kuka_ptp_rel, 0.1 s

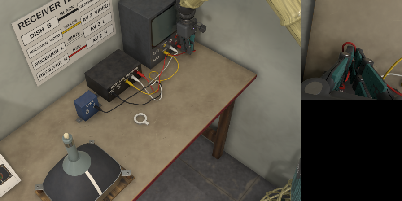R joints 137 10 -32 99 21 -46 -20, 661 -567 50, -7 4 -100, 44 90 0, 6. Torso joints 440. Base. Camera 465 620 1119, 20 -61 -77, -96 -27 -3

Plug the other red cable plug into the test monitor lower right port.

PTP_REL {A1 0.10, A2 0.05, A3 -0.08, A4 0.00, A5 -0.06, A6 -0.07, A7 -0.05}
GRIP(0.2)
